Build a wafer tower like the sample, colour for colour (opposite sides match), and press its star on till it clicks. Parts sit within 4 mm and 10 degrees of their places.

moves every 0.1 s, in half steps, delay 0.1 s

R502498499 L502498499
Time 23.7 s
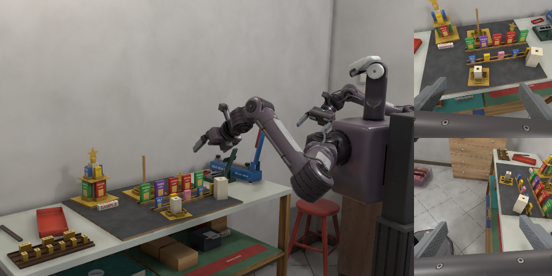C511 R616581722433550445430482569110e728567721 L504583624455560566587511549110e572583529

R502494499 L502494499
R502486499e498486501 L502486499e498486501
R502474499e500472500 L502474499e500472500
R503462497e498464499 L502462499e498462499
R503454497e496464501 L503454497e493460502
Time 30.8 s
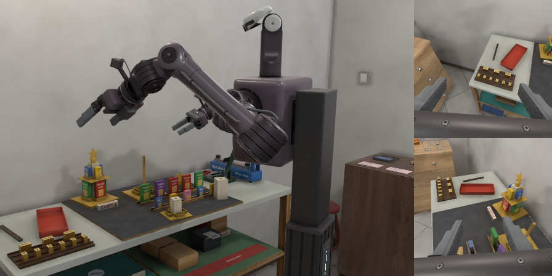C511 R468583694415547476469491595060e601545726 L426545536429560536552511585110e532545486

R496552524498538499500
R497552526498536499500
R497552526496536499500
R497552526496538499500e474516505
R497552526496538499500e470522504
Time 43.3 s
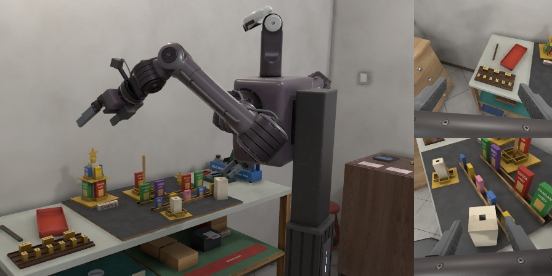C511 R522633714422558474469500595065e621532716 L426545536429560536552511584110e532545486

R468540489
R473536491502502501500
R482526491
R489516493500500500497
R495508497
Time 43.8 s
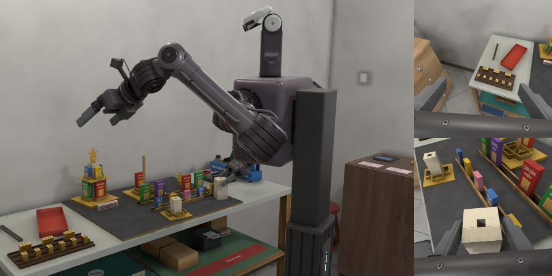C511 R515642712422557475469500595058e617542719 L426545536429560536552511584110e532545486

R499504498500500500497
hold
R501500498500500500497
hold
R502498501500500500497
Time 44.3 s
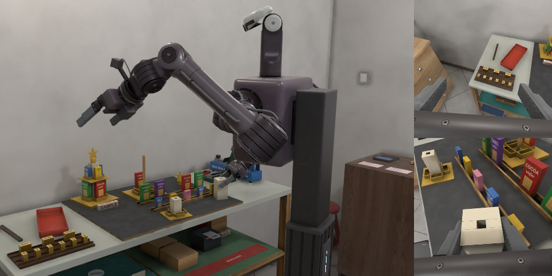C511 R515643712422557475469500595052e617543720 L426545536429560536552511585110e532545486

hold
R502498499500500500497
R501500498
R501496498
R501478498
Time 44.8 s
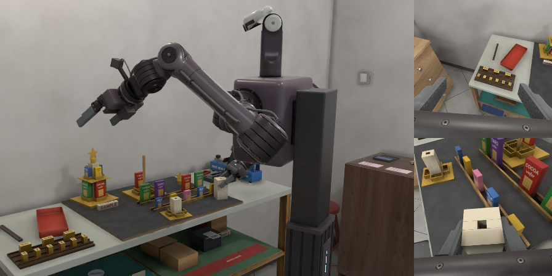C511 R515642712422558474469500595049e617543719 L426545536429560536552511585110e532545486

R500454500500504500500
R499428504502516501500
R492410506502530501500
R471414509500536500500
R445428510499536502500
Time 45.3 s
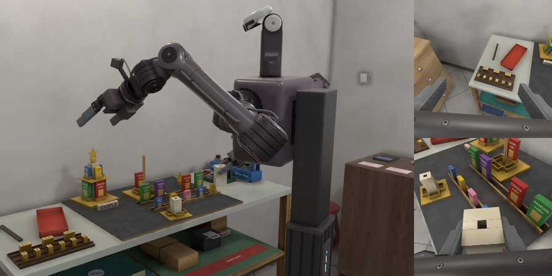C511 R512623713419558490488500599049e622530716 L426545536429560536552511585110e532545486

R422444512499536502500
R410456513500536500500
R405462514500538500500
R403462513500538500500
R403460513500536500500e419588530
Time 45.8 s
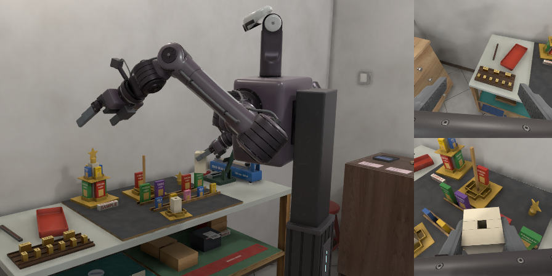C511 R487611717420557519523500597049e613546721 L426545536429560536552511585110e532545486

R405458514500536500500e396580526
R405458514500538500500
R408460512500538500500
R408460512501538498500
R408460512502536499500
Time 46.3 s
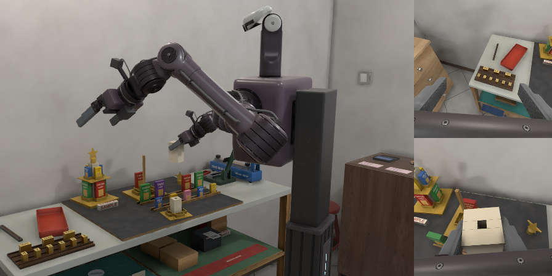C511 R457599721434557548559500581049e578566725 L426545536429560536552511585110e532545486

R406460510502536501500
R411464509500536500500
R420478505500526500500
R431494504500516500500
R445506506500508500500
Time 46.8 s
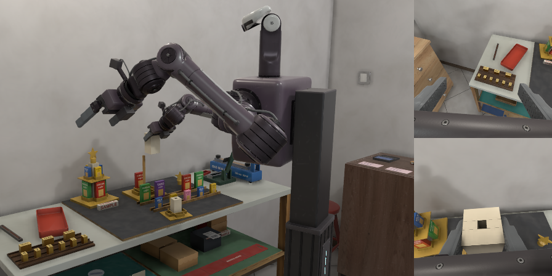C511 R433593723447557563577500564049e544570714 L425546536429560536552511585110e532545486

R457510505
R478508504
hold
hold
hold
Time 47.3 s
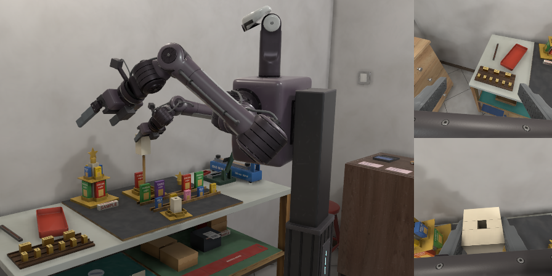C511 R429594724447557563577500564049e539567712 L426545536429560536552511585110e532545486

R504500501
hold
R503500503
hold
R506498502
hold
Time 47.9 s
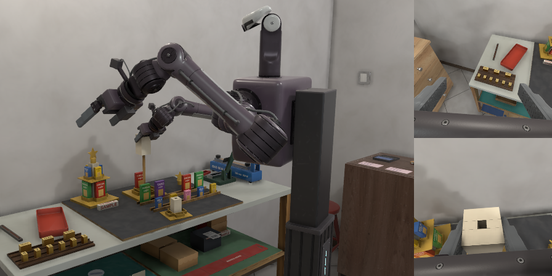C511 R429594724447557563577500564049e540567713 L426545536429560536552511585110e532545486

hold
hold
R504502501
R504508501
R504512501
R504514501
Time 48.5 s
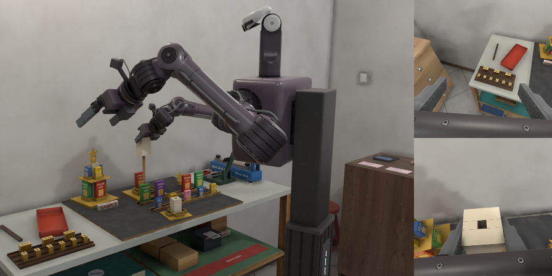C511 R429596724447557563577500564049e540567713 L426545536429560536552511585110e532545486

R504510501
hold
hold
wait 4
R502496499
hold
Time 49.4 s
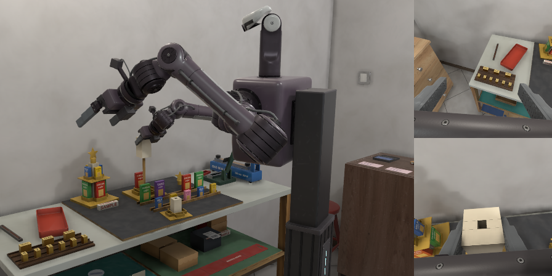C511 R429598724447557563577500564049e541567713 L426545536429560536552511585110e532545486

hold
R504500501
R504502501
R504516501
R504534501
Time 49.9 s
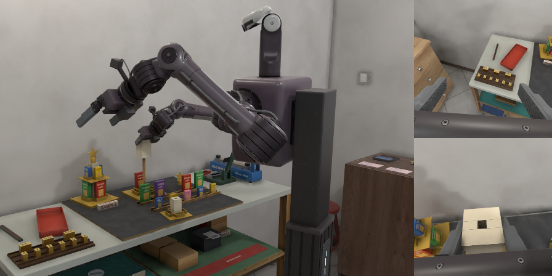C511 R429599724447558563577500564049e541567713 L426545536429560536552511585110e532545486

R504554501
R504566501
R504572501
R504572501
R504572501
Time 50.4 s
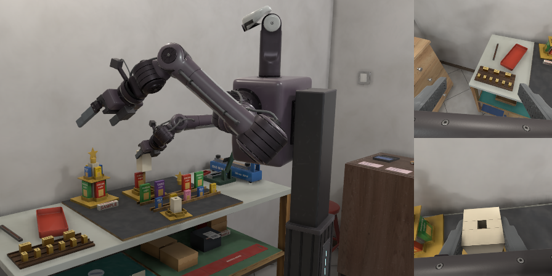C511 R429617724447558563577500564049e541568713 L426545536429560536552511585110e532545486

R504570501
R504564501
R504554501
R504544501
R504534501
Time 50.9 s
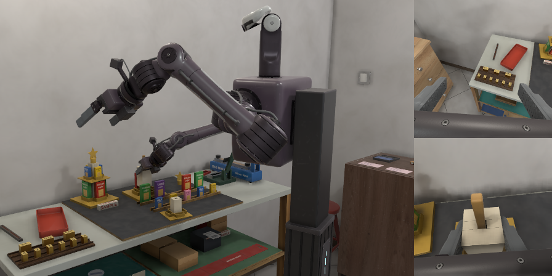C511 R429635724447558563577500564049e539570711 L426545536429560536552511585110e532545486

R504528501
R504522501
R504512501
hold
hold
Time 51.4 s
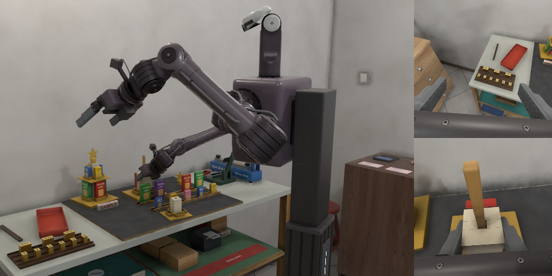C511 R429639724447558563577500564049e538571709 L426545536429560536552511585110e532545486

R504498501502500501514
hold
hold
hold
hold
hold
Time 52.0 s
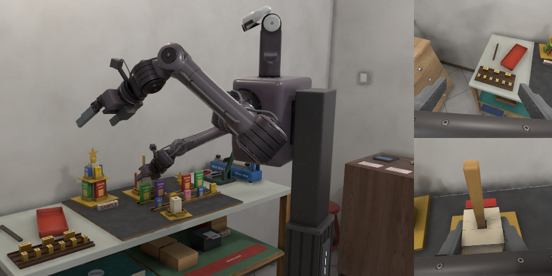C511 R429639724447557563577500564063e538571709 L426545536429560536552511585110e532545486

hold
hold
hold
R511484490
R520466480498500499497
R527446470
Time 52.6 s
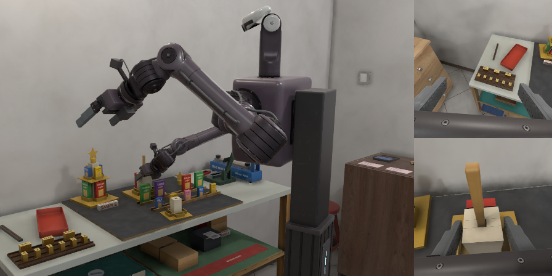C511 R431636722447557563576500564063e540571711 L425545536429560536552511584110e532545486

R535434462
R539426457
R542428458
R559446474502498501500
R577474498
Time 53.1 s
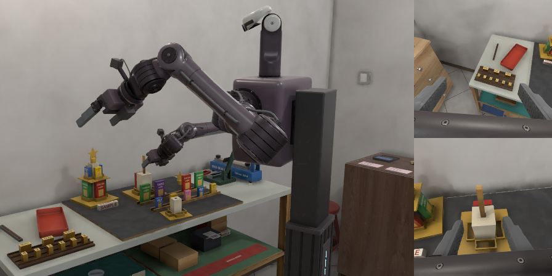C511 R445617712446557562576500565060e550573716 L425546535429560536552511585110e532545486

R587506523
R587528538499500502500
R586536544
R586536544
R586534542500498500500
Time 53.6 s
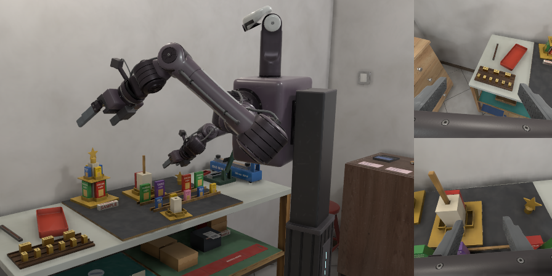C511 R468625722446556562575500566060e570563726 L426545536429560536552511584110e532545486

R582530541
R566524532
R548518521
R526510511
R507502504502500501500
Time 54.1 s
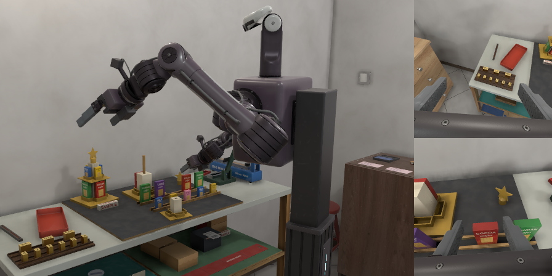C511 R481630729445556562575501566060e581553728 L426545536429560536552511585110e532545486

hold
hold
hold
hold
R498518506500500500497
R493536511
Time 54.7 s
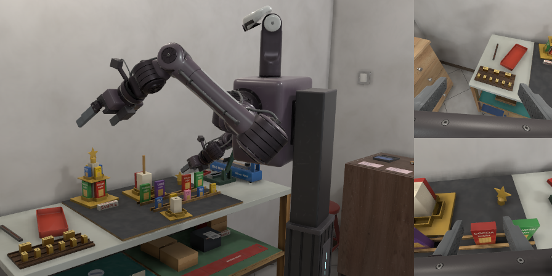C511 R480632729445556562575500566060e580554728 L426545536429560536552511584110e532545486

R491538510
R494532509
R496524507
R499516504500500500497
R501508502
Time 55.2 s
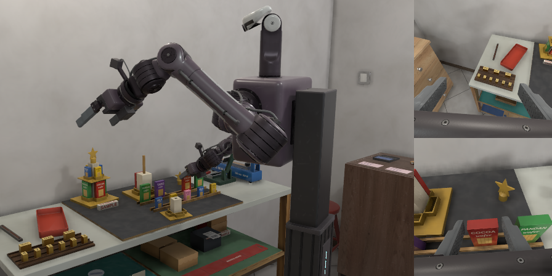C511 R478640731445556562575500566054e575556728 L426545536429560536552511585110e532545486

R500502500500500500497
R500500500
R502500501500500500497
hold
R504498501499500502497
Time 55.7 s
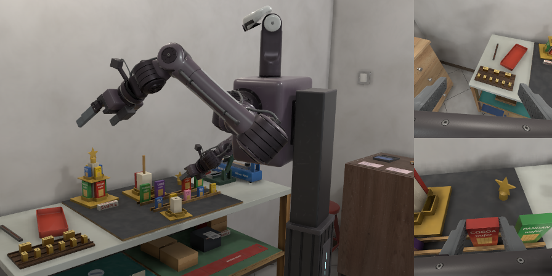C511 R478641731445556562575500566048e574557728 L426545536429560536552511585110e532545486

R502498501
R502498501500500500500
R502500501500500500497
R502496501
R502480499
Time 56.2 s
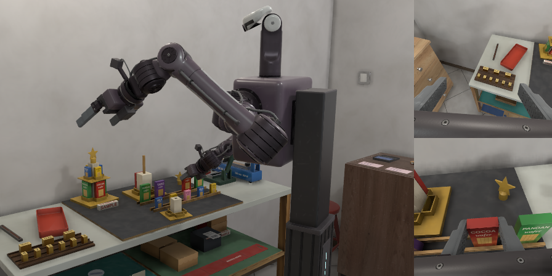C511 R478640732445556562575500566044e575556728 L426545536429560536552511585110e532545486

R499460498
R488450492
R471448486
R447452473
R427456462500502500500
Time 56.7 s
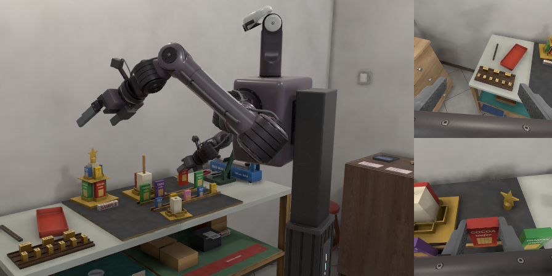C511 R471628728445556562575500566044e574557728 L426545536429560536552511585110e532545486

R422456460
R422452460
R424450461
R426452461500502500500
R427464464
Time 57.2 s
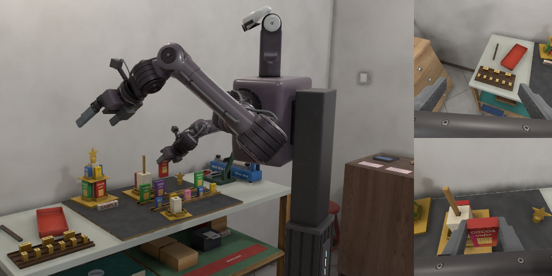C511 R447614716446556563576500565044e556570720 L426545536429560536552511585110e532545486

R432482469
R455514484
R480544499
R496560507
R500562508
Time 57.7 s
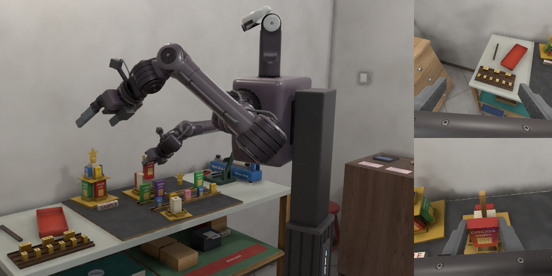C511 R437624714447556563576500564044e545569715 L426545536429560536552511585110e532545486

R498554506499502502500
R498542506
R501522502500500500500
R502506501
hold
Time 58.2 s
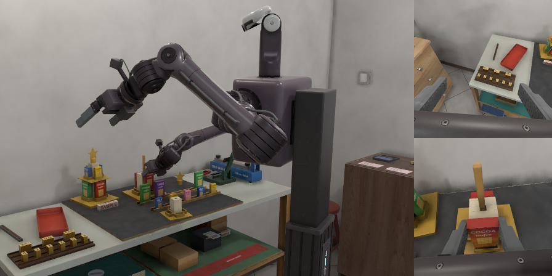C511 R436632715447556564577500564044e542569713 L426545536429560536552511585110e532545486

R504498501
hold
R504502501
R504508501
R504514501
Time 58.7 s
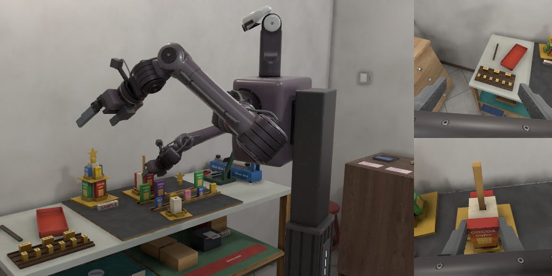C511 R437633715447556564577500564044e542569713 L426545536429560536552511585110e532545486

R502518501
R502520501
R504518501
hold
hold
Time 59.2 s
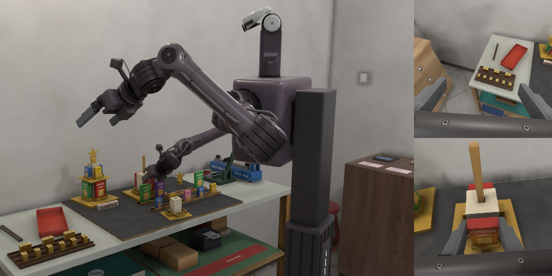C511 R437638715447556564577500564044e541570712 L426545536429560536552511584110e532545486

hold
R502498501500500500515
hold
hold
hold
hold
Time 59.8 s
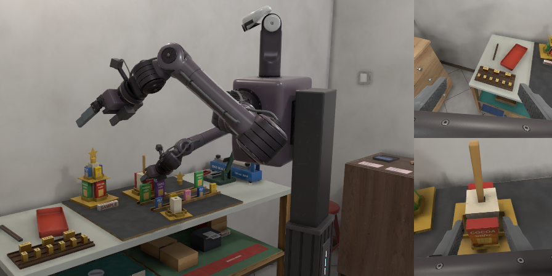C511 R437637715447556564577500564059e541570712 L426545536429560536552511585110e532545486

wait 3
R513482491
R525466484
R550466499
R575474520
R591486539500498500500
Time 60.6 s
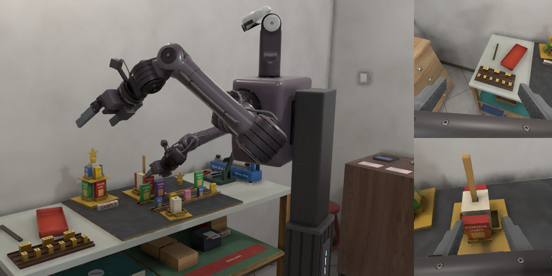C511 R449631716447556564577500564059e550568718 L426545536429560536552511584110e532545486

R595496548
R596500553
R594500552499498498500
R596498553
R596498553
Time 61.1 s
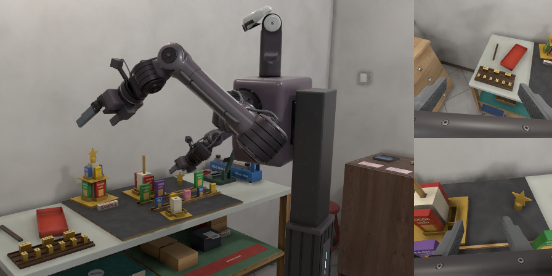C511 R475630730446557562575500566059e574555728 L426545536429560536552511584110e532545486

R596498553
R590500549498498499500
R574500539
R552498529
R527498516
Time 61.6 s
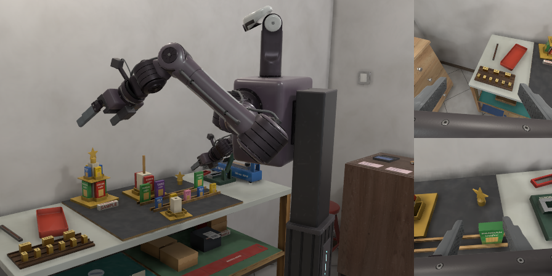C511 R494630740446558561575500566059e595547728 L426545536429560536552511584110e532545486

hold
hold
R501500498
hold
R502502501500500500497
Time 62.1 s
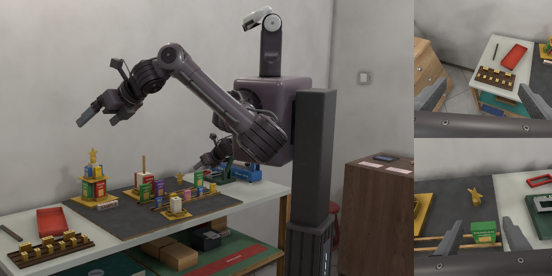C511 R495630741446558561575500566059e596547727 L426545536429560536552511585110e532545486

R497516505500500500496
R492532508
R491538510
R493534511502500501497
R497524505
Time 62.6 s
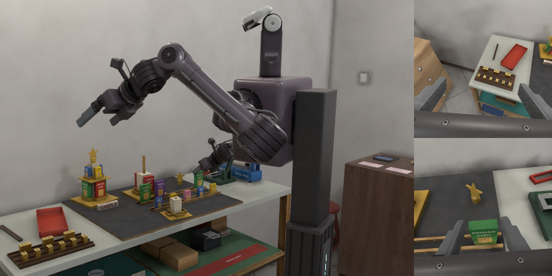C511 R493639744446557562575499566052e590550728 L426545536429560536552511584110e532545486

R499514504500500500497
R501508502
R502504501500500500497
hold
R502500501500500500497
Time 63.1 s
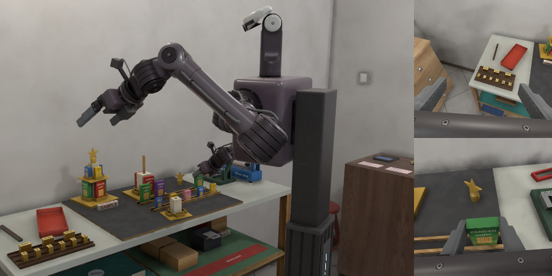C511 R492641744446557562575500566046e589551728 L426545536429560536552511585110e532545486

hold
hold
R502480501 L498512516500498500460
R500460500 L491528533501494498460
R492456498499494502500 L486546552502490499460
